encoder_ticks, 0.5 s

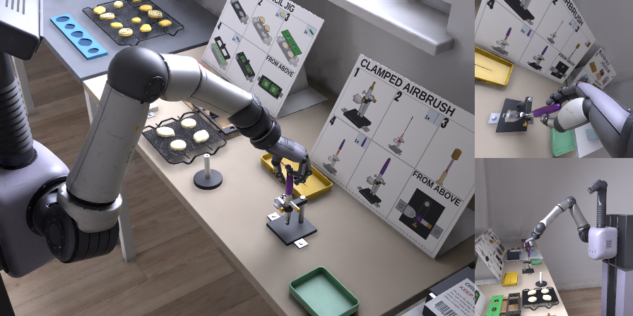R joints 158 4 3 110 -60 -35 91, 515 -220 155, -1 0 -100, 71 -70 0, 17, tips 12 24 104, 20 54 105, 5 54 105, -8 34 55. Torso joints 664. Base. Camera -240 -892 972, 53 59 -61, 74 -68 -1
3845,2097,2080,3299,1364,1645,3086,17,12,24,104,20,54,105,5,54,105,-8,34,55,664,0,0,2048

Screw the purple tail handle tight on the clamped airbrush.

3847,2589,2222,3292,1306,1686,2223,16,13,25,104,20,53,105,5,53,105,-8,34,55,663,0,0,2048
